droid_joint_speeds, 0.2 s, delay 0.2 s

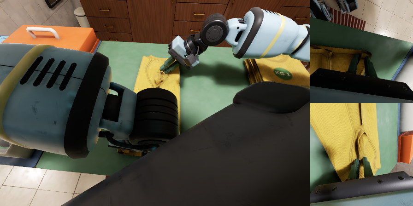R joints 100 73 -73 117 92 -51 75, 516 -265 30, 36 52 -78, 45 63 63, 13. L joints 140 -6 -103 119 -83 88 -93, 308 -17 27, 20 27 -94, 54 77 34, 20. Torso joints 328. Base. Head -30 58. Camera 199 -35 393, 46 -27 -85, -50 -87 0

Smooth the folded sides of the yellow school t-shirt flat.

[0.18, -0.09, -0.01, -0.02, -0.07, -0.62, 0.15, 0.88, -0.18, 0.24, 0.14, 0.10, -0.07, -0.29, -0.08, 0.82, 0.000, 0.000, 0.000, 0.00, 0.00, 0.00]
